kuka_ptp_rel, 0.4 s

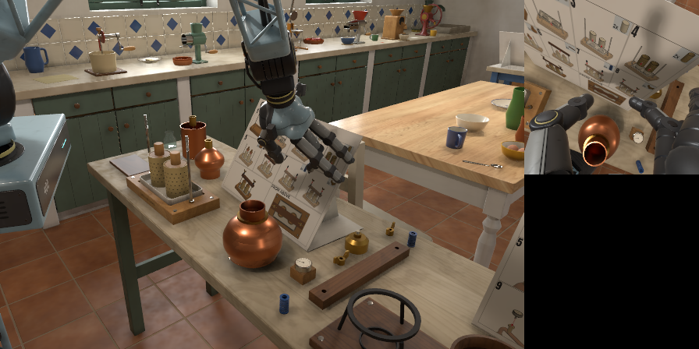R joints 45 50 64 125 101 -27 -59, 663 125 207, 30 29 -91, 67 -74 -1, 61, tips 0 -43 176, 30 124 157, 0 41 178, -30 125 157. Torso joints 584. Camera 336 -713 580, 26 87 -42, 96 -28 0

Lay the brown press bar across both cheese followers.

PTP_REL {A1 5.11, A2 1.15, A3 -1.61, A4 -4.36, A5 3.11, A6 -1.32, A7 -2.08}
GRIP(61.8)
